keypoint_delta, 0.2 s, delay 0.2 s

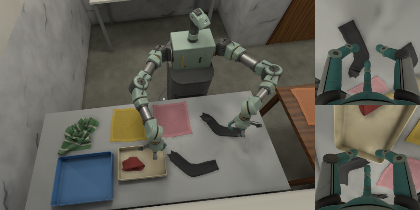R -64 1104 282, -1 99 -15, 12 15 98, 48, tips 0 -35 146, 26 15 146, -26 15 146. L 438 1107 404, 2 99 -16, 9 -16 -98, 47, tips 0 32 147, 27 -16 147, -27 -16 146. Base. Camera 2029, -5 88 48, 100 5 0

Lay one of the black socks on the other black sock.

R542500500500505526507496495t500510498i490494497m511494497 L449508455500488476500503482t500500500i500500500m500500501 B500500500
